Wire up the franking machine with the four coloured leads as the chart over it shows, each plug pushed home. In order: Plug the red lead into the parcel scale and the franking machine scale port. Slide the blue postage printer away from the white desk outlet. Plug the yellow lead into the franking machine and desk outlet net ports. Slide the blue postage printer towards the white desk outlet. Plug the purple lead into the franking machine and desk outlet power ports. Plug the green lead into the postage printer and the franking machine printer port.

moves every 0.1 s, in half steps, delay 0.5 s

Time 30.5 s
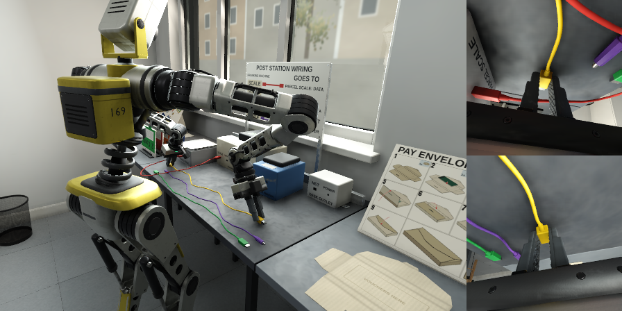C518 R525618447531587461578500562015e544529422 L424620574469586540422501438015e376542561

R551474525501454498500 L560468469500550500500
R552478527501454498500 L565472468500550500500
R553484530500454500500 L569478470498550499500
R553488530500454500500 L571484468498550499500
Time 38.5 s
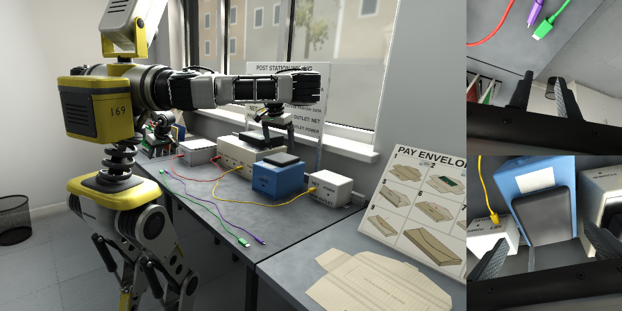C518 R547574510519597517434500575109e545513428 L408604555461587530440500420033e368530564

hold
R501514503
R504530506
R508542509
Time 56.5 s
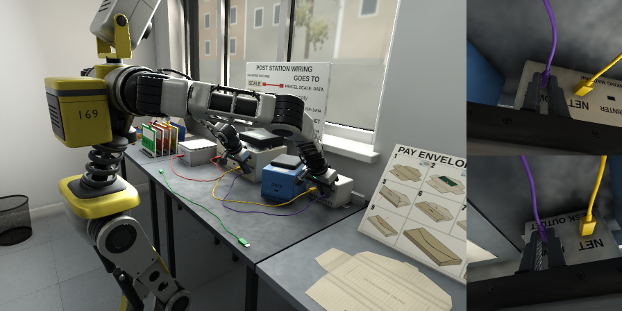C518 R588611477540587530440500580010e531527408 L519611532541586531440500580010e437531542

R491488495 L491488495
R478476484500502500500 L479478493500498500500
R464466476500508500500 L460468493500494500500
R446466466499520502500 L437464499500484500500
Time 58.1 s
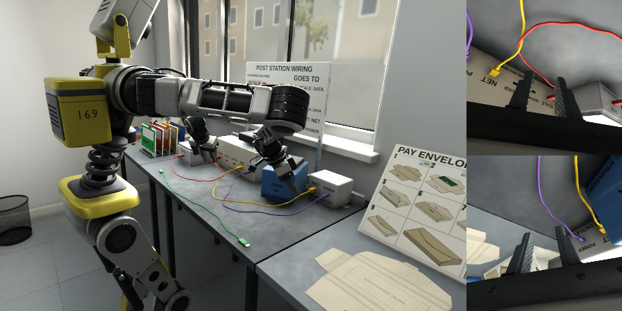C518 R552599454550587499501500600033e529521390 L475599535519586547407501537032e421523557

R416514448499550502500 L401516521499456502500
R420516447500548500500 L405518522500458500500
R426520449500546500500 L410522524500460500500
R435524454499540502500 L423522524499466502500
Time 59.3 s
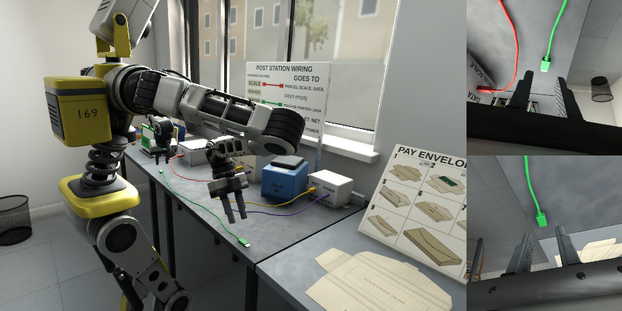C518 R507609425530586460580500560033e527533391 L420609548479586546409500458032e385529567

L500500500
R501500503
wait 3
R504510495 L498510506500498500500
R508520488 L497522510500496500500
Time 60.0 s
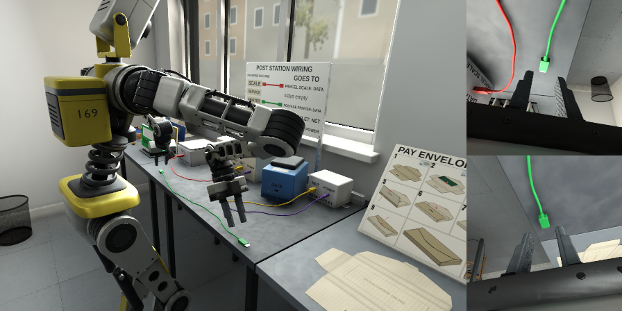C518 R507610424530586460580500559033e527534391 L420610549479586546409500458032e384530567

R512530483 L496530513500494500500
R512534483 L493534515498492499500
R510534482 L493534517
R509530486e499502496 L493530515500498500500
R507522490e500498500 L494520511e502502501
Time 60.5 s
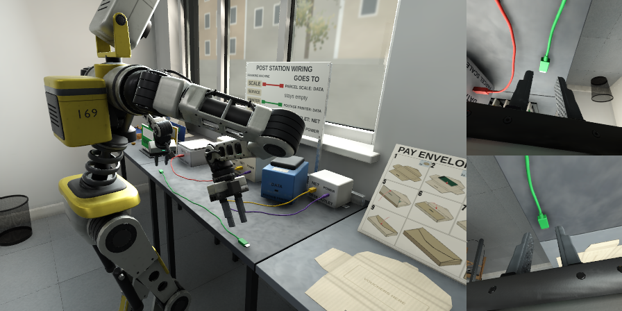C518 R507611424530587460580500560033e527534390 L420611549479586546409500458032e383530567

R506512496 L498512506
L499504504
hold
L500500500
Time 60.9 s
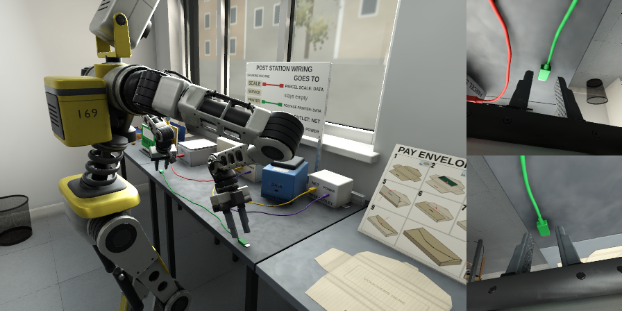C518 R510618420530586460580500560033e526535388 L418618552477587544411500454032e382533566

R500500500500500500467 L502500501500500500467
hold
hold
hold
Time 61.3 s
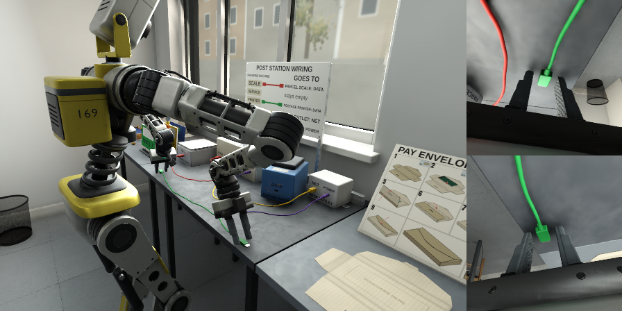C518 R511621418530586460580500559033e526535388 L417621554477587544411500454032e383533566

hold
hold
R500488500 L501490498
R502476501500498500500 L503480499
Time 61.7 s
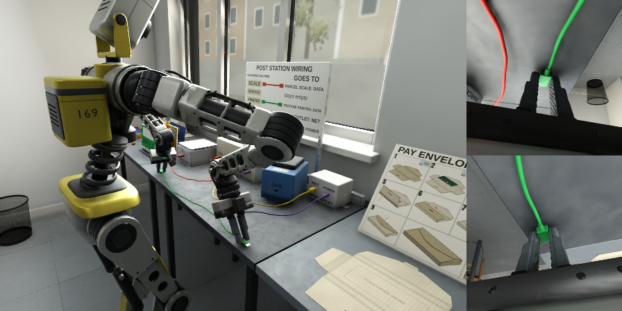C518 R511621419530586460580500560015e526535388 L417621554477587544411500454015e383533566

R506468506500486500500 L510470501500508500500
R510466514500472500500 L518462502500518500500
R519464521500460500500 L530458504500528500500
R524464529500452500500 L543460503500534500500
R529466535500450500500 L554466503500538500500
R529470539500448500500 L560472503500538500500
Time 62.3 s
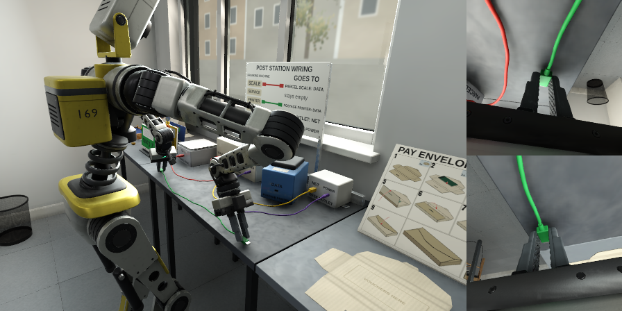C518 R511618419530587460580500560015e526534387 L418619554477587544411500454015e382532567

R532474544500448500500 L562476503500538500500
R532480544500448500500 L562480503500538500500
R533484546499448502500 L565484502500540500500
R533486546499448502500 L566486503500540500500
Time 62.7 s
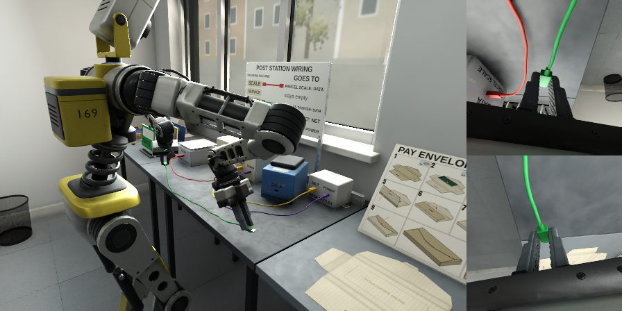C518 R514611423540587470561500580015e525530384 L424610555486587548404500471015e383527567

R533488546500448500500 L566488503500538500500
R531490546500448500500 L566492503501538498500
R531492548500448500500 L566494503499538497500e524480497
R532494550502448501500 L565494502498538499500e522484497
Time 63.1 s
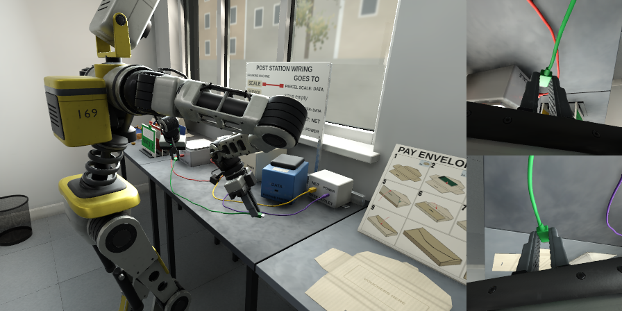C518 R521605432548587487526500597015e525526382 L437605555500587550400500500015e388523568

R531496548502448501500 L565496502500538500500e522488497
R529496547500448500500 L567498501500538500500
R529498547500448500500 L566500503500538500500
R529500547500448500500 L565500502500538500500
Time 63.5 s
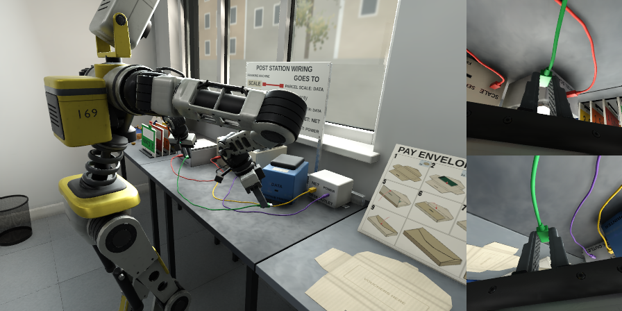C518 R528602442548587505487501599015e524523378 L452602556514587548404500529015e393520567

R528502545500450500500 L562502503500538500500
R524504542500454500500 L558504502499534497500
R522504536500462500500 L549506503499526497500
R517504531500470500500 L541506503500518500500
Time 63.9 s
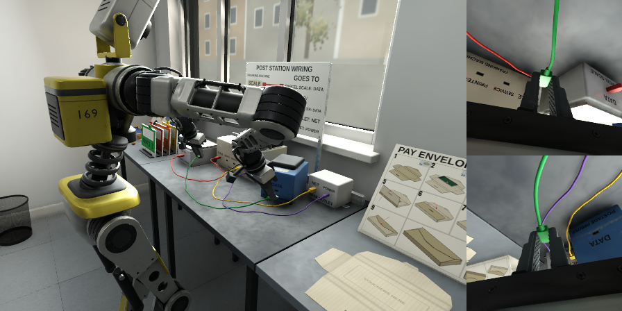C518 R535601453542587524450501587015e523521376 L466602556527587542416500555015e399517566

R514506523500484500500 L530506504500510500500
R512506516 L520504504
R507504511 L510502503500500500500
hold
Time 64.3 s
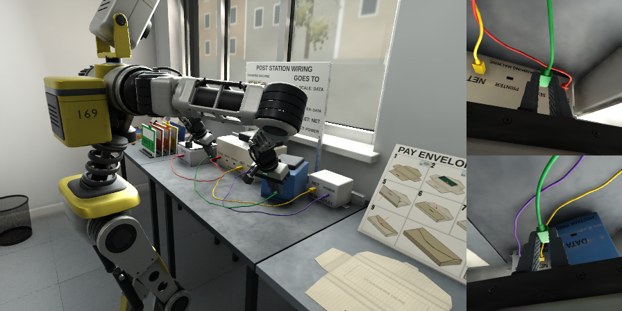C518 R541602462531588537422500563015e524520378 L480602557537587533434500575015e404517565

hold
hold
hold
hold
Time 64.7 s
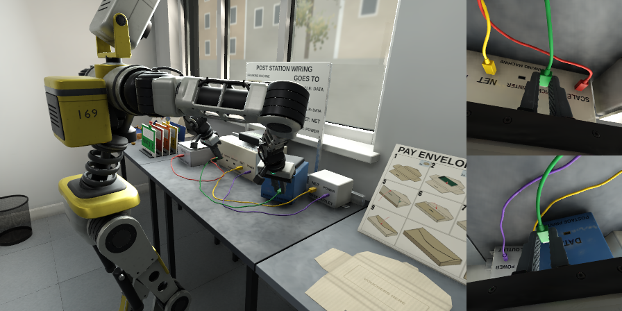C518 R544603468525588541415500552015e526519383 L487603557541587529441500581015e407517564

R499500497
hold
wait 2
R494506506 L506506496
R487514513499498502500 L514512490
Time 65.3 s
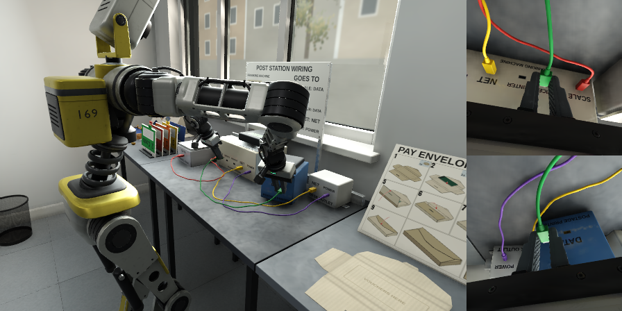C518 R545603468525588541415500552015e526519383 L487603557540587529441500581015e408517563

R482522522 L522520484
R481526527497498501500 L531526483
R481526532 L534526486499500502500
R487522534 L537522491
R495514528 L530514497
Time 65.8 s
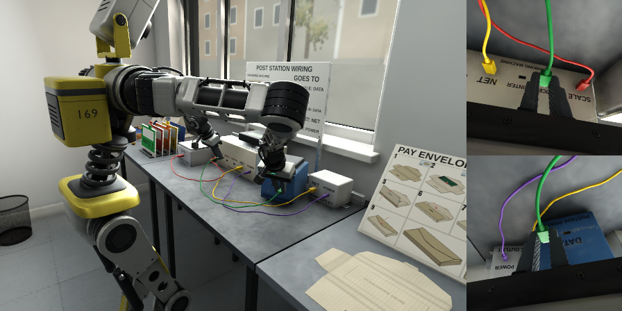C518 R544604468525588541415500552015e526519384 L487604557540587529441500581015e408518563

R501508521 L520506504
R505502516 L515502507
R506500514 L512500508
R508500513 L514500509
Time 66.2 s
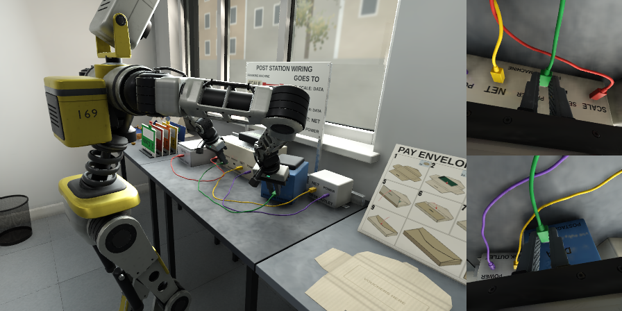C518 R540609474524588540414500551015e529522391 L493609554540587529441500581015e415522560

R508500513 L513500511
R510500516 L515502511
R511500518 L518502514
R513502519 L520502515501502498500
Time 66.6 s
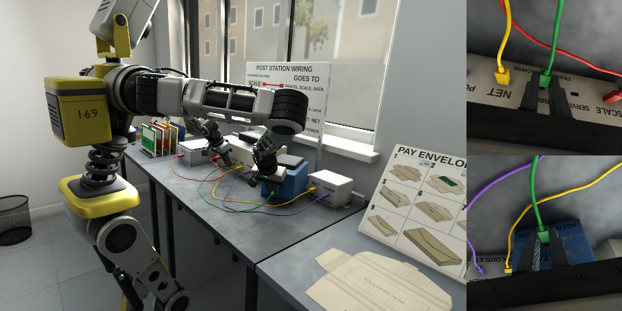C518 R540611479524588540414500551015e530523396 L499611554539587529441500581015e419524558

R513502519 L520502515
R512502516 L515502511
hold
hold
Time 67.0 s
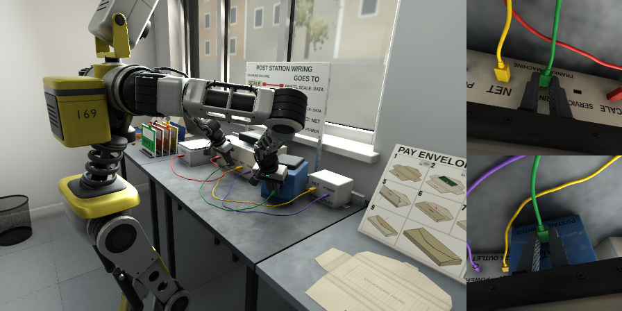C518 R541611481524589540414500551015e531523399 L500611555539588529441500581015e421524557

R504502506 L506502506
R500500500 L500502500
R499500497 L498502499
R499500496 L496502499
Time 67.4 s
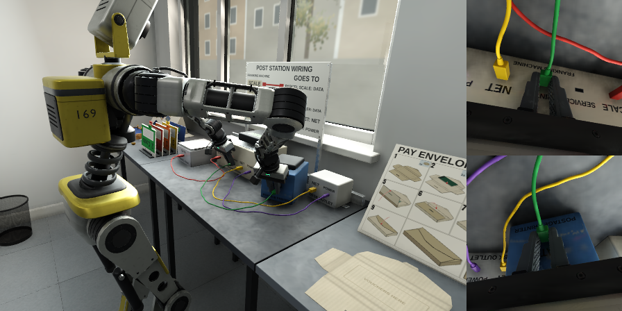C518 R542611482524589539414500551015e531523401 L501611556538588528442500581015e421524556

L496502499
R499500496
hold
hold
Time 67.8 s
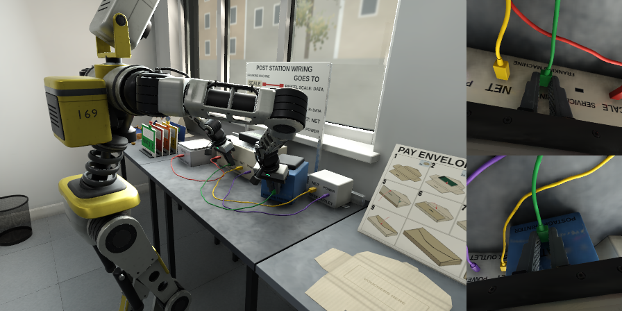C518 R542611482524588540414500551015e531524400 L501611556540587529442500581015e421524557

R500500500500500500500
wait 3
R499500497500500500518 L497502497499500502518
hold
hold
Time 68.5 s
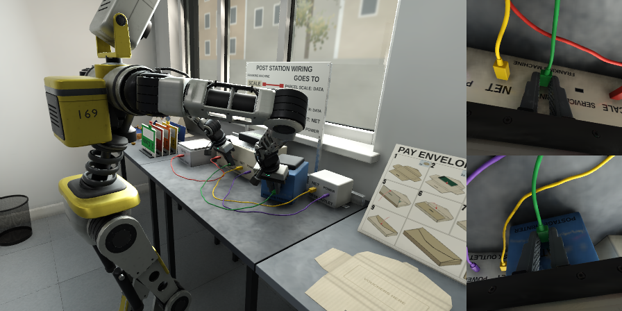C518 R542611482524588541414500551015e531524399 L501611556540587529442500581015e420524557

hold
R500496500 L498496499
R496488492 L493488496
R490476484498500499500 L486474491500500500503
R487460475498500499503 L478458484
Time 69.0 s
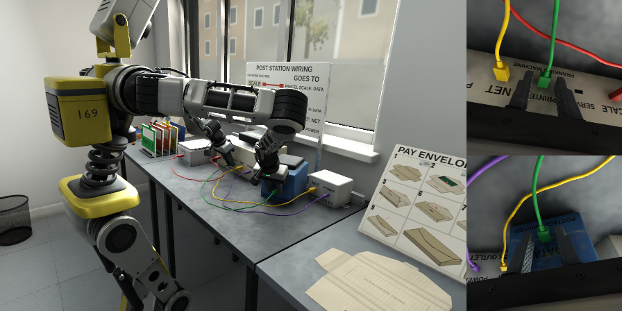C518 R542611482524588541414500551033e531524399 L501611556540587529442500581033e420524557

R482442465500500500510 L465444478500500500509
R474430450 L451432469
R470428438499500502508 L442428465500500500508
R469434433 L438432463
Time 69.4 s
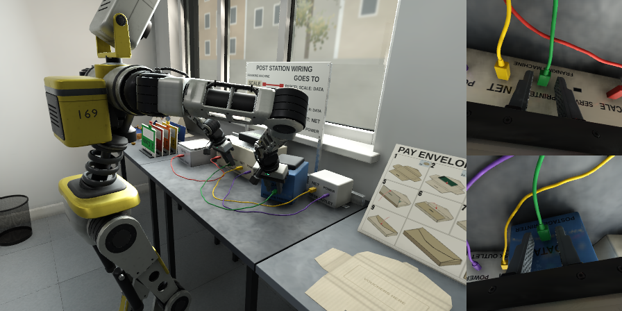C518 R541609481524588541414500551033e530523398 L500609555540587529442500581033e420523558

R471446434500500500504 L440444466500500500504
R474460443 L447458470
R481472456 L457472476499498502500
R488484471 L471484484
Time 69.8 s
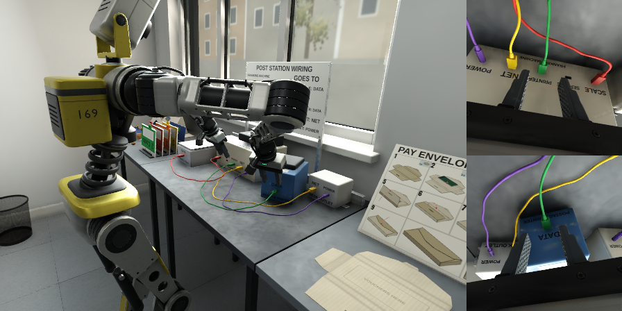C518 R536596472524588540414500551051e528519387 L491596550540587529442500581051e413516561

R495492484 L484492491
R498498493
L498500499
R500500500
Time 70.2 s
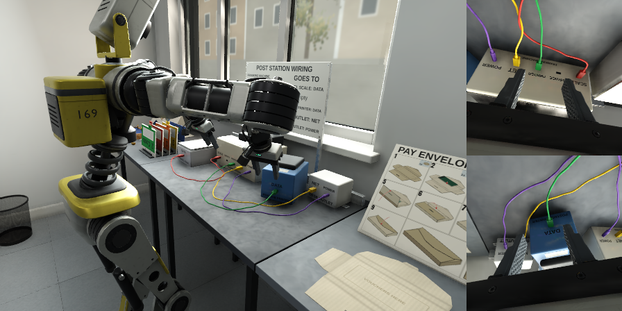C518 R530585459524588541414500551055e518517369 L479585543541587529442500581055e404508564

hold
hold
hold
hold
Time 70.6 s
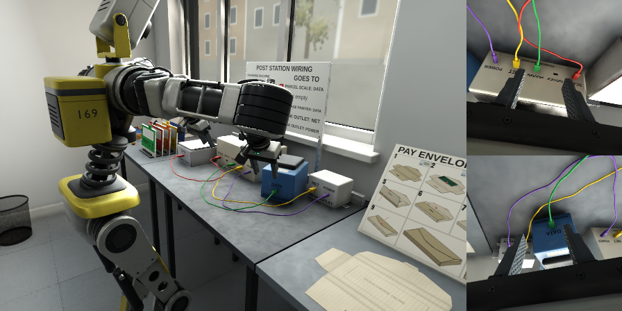C518 R529584456524588541414500551055e514518363 L476583541540587529441500581055e401506565

hold
hold
hold
hold
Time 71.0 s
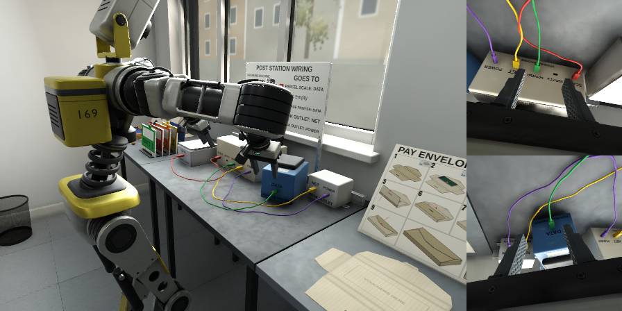C518 R529584456524588540414500551055e514518363 L476584541539587529441500581055e401506565

hold
hold
hold
hold
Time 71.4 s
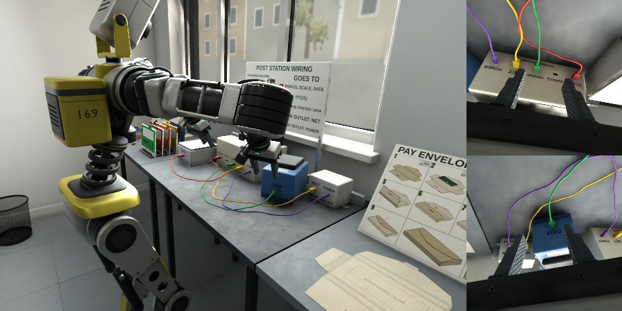C518 R529584456524588540414500551055e514518363 L476584541539587529441500581055e401506565

done
